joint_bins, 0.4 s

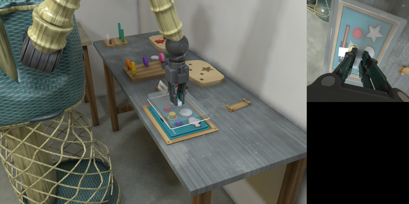R joints 150 12 0 131 -30 -21 102, 554 -270 878, 1 0 -100, 98 17 1, 17. Torso joints 571. Base. Camera 262 -1276 1497, 16 84 -52, 98 -21 -4

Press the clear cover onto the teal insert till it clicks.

121 125 127 127 129 135 129 25 128 128 128 128
